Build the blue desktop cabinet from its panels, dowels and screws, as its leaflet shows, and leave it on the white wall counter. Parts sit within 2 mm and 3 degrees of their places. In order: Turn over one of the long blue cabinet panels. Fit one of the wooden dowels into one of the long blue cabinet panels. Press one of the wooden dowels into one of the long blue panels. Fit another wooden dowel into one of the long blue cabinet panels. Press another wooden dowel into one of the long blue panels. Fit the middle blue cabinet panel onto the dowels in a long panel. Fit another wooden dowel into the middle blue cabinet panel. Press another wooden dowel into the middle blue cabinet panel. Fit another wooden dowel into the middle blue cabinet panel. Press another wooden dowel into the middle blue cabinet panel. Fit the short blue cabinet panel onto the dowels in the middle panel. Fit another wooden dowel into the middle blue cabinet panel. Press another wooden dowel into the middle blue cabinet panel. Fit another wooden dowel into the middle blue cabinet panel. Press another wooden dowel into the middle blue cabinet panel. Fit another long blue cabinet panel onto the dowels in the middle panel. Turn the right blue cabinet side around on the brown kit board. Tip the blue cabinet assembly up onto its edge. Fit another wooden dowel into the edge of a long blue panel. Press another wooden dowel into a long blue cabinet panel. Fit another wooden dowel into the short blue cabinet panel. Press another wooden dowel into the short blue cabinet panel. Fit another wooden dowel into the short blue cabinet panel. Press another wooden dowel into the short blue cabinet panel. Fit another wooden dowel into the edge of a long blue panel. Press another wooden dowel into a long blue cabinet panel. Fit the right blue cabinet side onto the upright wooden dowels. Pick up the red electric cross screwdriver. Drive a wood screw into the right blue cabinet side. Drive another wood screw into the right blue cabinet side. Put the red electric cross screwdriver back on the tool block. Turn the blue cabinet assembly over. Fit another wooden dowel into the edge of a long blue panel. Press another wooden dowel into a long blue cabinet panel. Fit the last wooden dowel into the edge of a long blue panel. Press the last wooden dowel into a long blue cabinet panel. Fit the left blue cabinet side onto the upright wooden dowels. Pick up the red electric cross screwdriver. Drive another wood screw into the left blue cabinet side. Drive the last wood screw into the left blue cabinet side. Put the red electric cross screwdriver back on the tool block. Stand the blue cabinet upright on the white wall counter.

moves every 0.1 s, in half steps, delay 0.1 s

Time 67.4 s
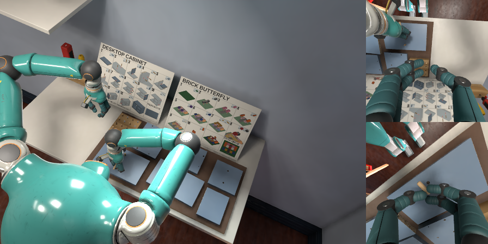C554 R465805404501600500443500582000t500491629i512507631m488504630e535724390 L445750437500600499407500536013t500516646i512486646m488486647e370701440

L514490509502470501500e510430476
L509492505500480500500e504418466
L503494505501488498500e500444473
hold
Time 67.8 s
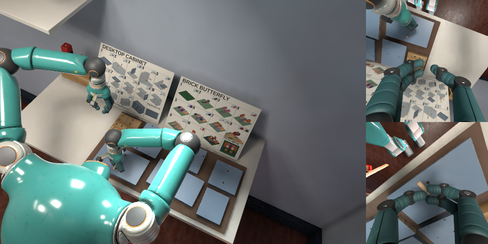C554 R465805404501600500443500582000t500491629i512507631m488504630e535724390 L448748440500600500401500515013t500516646i512486646m488486647e373689435

hold
hold
R503494505499510510500
R505486512495522524500
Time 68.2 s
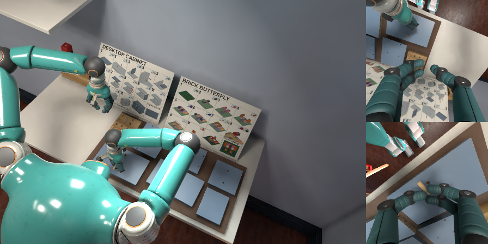C554 R465805404500600500444500583000t500491629i512507631m488504630e535724389 L447748440500600500401500514013t500516646i512486646m488486647e373687434

R509480518491530535500
R510476522491536541500
R509476524490540545500t500502499i500495497
R509476524490542545500
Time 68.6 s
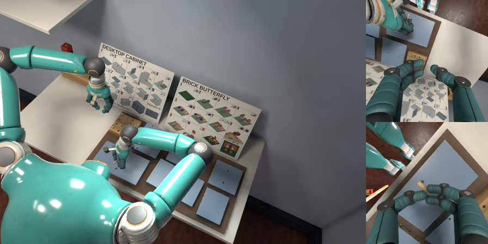C554 R466800409468595497471493595000t500491629i512507631m488504630e551730379 L448748440500600500401500515013t500516646i512486646m488486647e373687434

R510476522492540546500
R508476521492540546500
R508478521490540545500
R508478521490540545500
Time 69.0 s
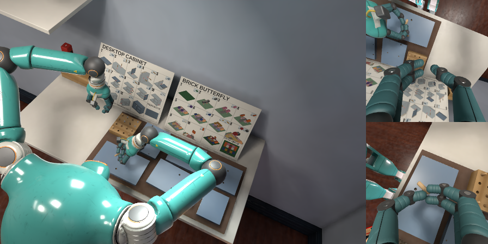C554 R467795413442581504500494600000t500491629i512507631m488504630e560736369 L448748440500600500401500515013t500516646i512486646m488486647e373687434

R508478521490540545500
R506476521490540547500e528538444
R505478518492540548500
R505478518492542546500
